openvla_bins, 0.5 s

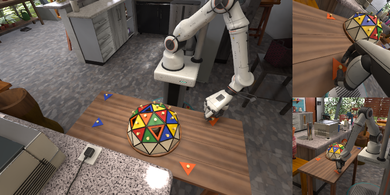R 427 136 940, 4 72 69, -93 28 -23, 14, tips 24 41 154, 24 92 156, 9 62 105, -14 57 94, -30 56 85. Base. Camera 789, -4 -71 -70

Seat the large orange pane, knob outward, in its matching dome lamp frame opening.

128 132 132 128 128 128 7 128 131 128 129 122 128 128 128 128 128 128 128 128 128 128 128 128 128
